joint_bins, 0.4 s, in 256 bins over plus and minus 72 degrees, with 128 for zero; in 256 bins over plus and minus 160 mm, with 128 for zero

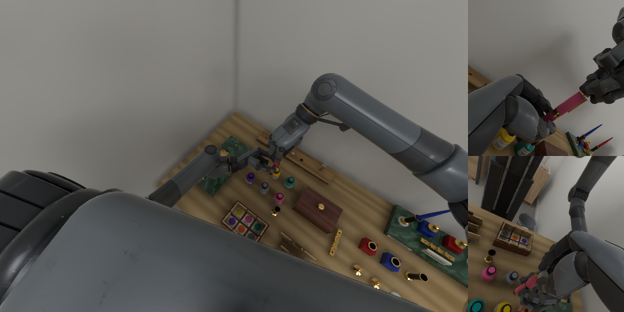R joints 55 42 -56 105 104 -86 -74, 438 -19 233, 1 0 -100, -78 62 -1, 9, tips 17 34 124, 25 60 124, 6 59 125, -13 40 67. L joints -7 18 -20 96 112 -44 -10, 440 -12 143, -17 -99 -1, -99 17 -1, 8, tips 16 -34 124, 25 -59 125, 6 -59 124, -14 -42 56. Torso joints 791. Base. Head 20 60. Camera 113 23 729, 47 17 -87, 34 -94 0

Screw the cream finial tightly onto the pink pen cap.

117 140 131 146 113 153 170 0 129 134 126 128 127 127 128 126 127 128 128 127 128 128 128 128 128 128 128 0 128 128 128 128 128 128 128 128 128 128 128 128 128 128 128 128 128 128
